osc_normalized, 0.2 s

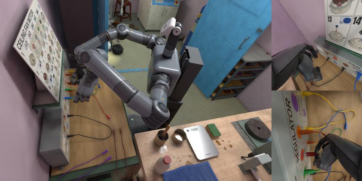R 634 147 146, 29 82 -49, -19 -45 -87, 0, tips 16 35 108, 24 50 109, 6 44 66, -13 41 59. L 475 373 343, 22 -15 -96, -7 -99 14, 18, tips 17 -22 108, 26 -70 109, 6 -44 75, -13 -40 67. Base. Camera 258 825 951, -5 -67 -74, -98 -9 16

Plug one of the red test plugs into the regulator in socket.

[0.005, -0.002, 0.007, 0.000, 0.000, 0.000, 1.00, 0.000, 0.000, 0.000, 0.000, 0.000, 0.000, 0.000, 0.000, 0.000, 0.000, 0.000, 0.000, 0.000, 0.000, 0.000, 0.000, 0.000, 0.000, 0.62, 0.000, 0.000, 0.000, 0.000, 0.000, 0.000, 0.000, 0.000, 0.000, 0.000, 0.000, 0.000, 0.000, 0.000, 0.000]
